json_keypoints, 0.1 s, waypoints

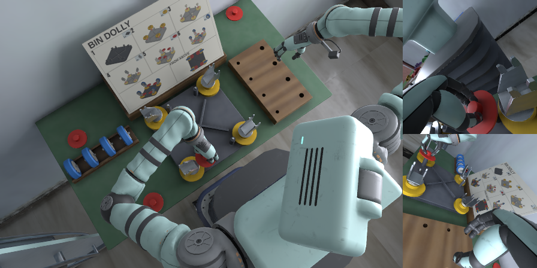R 382 -330 189, 0 1 -100, 58 81 0, 35, tips 13 16 104, 20 63 105, 6 64 105. L 275 70 100, 0 0 -100, 92 38 0, 15, tips 12 -26 104, 20 -53 105, 5 -53 104. Base. Camera 125 196 1089, 22 -15 -96, -57 -82 0
{"right": {"points": [382.8, -330.3, 309.3, 366.4, -352.0, 189.3, 398.4, -307.1, 189.4], "thumb": [12.8, 15.6, 104.3], "index": [19.7, 63.1, 105.2], "middle": [5.5, 63.6, 105.1]}, "left": {"points": [275.7, 70.7, 219.6, 291.2, 77.1, 99.5, 259.2, 63.8, 99.7], "thumb": [12.1, -25.6, 103.8], "index": [19.5, -53.1, 104.9], "middle": [5.2, -52.6, 104.5]}, "base": [0.0, 0.0, 0.000]}

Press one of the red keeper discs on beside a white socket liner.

{"right": {"points": [382.8, -330.0, 309.4, 366.2, -351.3, 189.3, 398.4, -306.9, 189.5], "thumb": [12.9, 15.3, 104.3], "index": [19.9, 62.1, 104.7], "middle": [5.6, 62.6, 104.7]}, "left": {"points": [275.6, 71.4, 219.9, 284.6, 75.0, 99.9, 265.7, 67.2, 100.0], "thumb": [14.4, -41.8, 98.3], "index": [19.1, -46.1, 103.1], "middle": [4.9, -45.0, 101.5]}}
